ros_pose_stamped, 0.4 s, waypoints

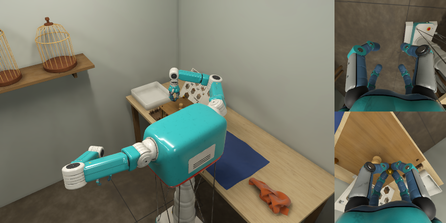R 475 -297 304, 1 0 -100, 100 -7 1, 11, tips 0 -13 122, 11 0 123, 0 12 122, -14 0 123. L 252 428 162, 0 2 -100, 69 -72 -1, 60, tips 0 37 123, 36 0 123, 0 -36 123, -37 0 123. Base. Camera -769 700 1353, 65 -48 -59, -61 -79 -2
right_pose: {position: {x: 0.4752, y: -0.2975, z: 0.3040}, orientation: {x: 0.731, y: 0.682, z: 0.002, w: 0.003}}
right_gripper: {position: 0.0114}
right_thumb: {thumb_x: 0.0000, thumb_y: -0.0125, thumb_z: 0.1221}
right_index: {index_x: 0.0112, index_y: 0.0000, index_z: 0.1227}
right_middle: {middle_x: 0.0000, middle_y: 0.0123, middle_z: 0.1220}
right_ring: {ring_x: -0.0137, ring_y: 0.0000, ring_z: 0.1226}
left_pose: {position: {x: 0.2523, y: 0.4283, z: 0.1624}, orientation: {x: -0.928, y: -0.374, z: -0.003, w: 0.008}}
left_gripper: {position: 0.0596}
left_thumb: {thumb_x: 0.0000, thumb_y: 0.0366, thumb_z: 0.1233}
left_index: {index_x: 0.0364, index_y: 0.0000, index_z: 0.1232}
left_middle: {middle_x: 0.0000, middle_y: -0.0365, middle_z: 0.1228}
left_ring: {ring_x: -0.0368, ring_y: 0.0000, ring_z: 0.1230}
base: {forward: 0.0000, left: 0.0000, turn_left: 0.000}

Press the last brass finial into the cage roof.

right_pose: {position: {x: 0.5445, y: -0.2624, z: 0.2764}, orientation: {x: 0.731, y: 0.682, z: 0.002, w: 0.003}}
right_gripper: {position: 0.0005}
right_thumb: {thumb_x: -0.0010, thumb_y: 0.0075, thumb_z: 0.1081}
right_index: {index_x: -0.0168, index_y: -0.0030, index_z: 0.1027}
right_middle: {middle_x: -0.0030, middle_y: -0.0147, middle_z: 0.1020}
right_ring: {ring_x: 0.0173, ring_y: -0.0030, ring_z: 0.1006}
left_pose: {position: {x: 0.2524, y: 0.4284, z: 0.1624}, orientation: {x: -0.928, y: -0.374, z: -0.004, w: 0.008}}
left_gripper: {position: 0.0604}
left_thumb: {thumb_x: 0.0000, thumb_y: 0.0372, thumb_z: 0.1227}
left_index: {index_x: 0.0366, index_y: 0.0000, index_z: 0.1231}
left_middle: {middle_x: 0.0000, middle_y: -0.0368, middle_z: 0.1229}
left_ring: {ring_x: -0.0371, ring_y: 0.0000, ring_z: 0.1230}
base: {forward: -0.0002, left: 0.0000, turn_left: 0.000}
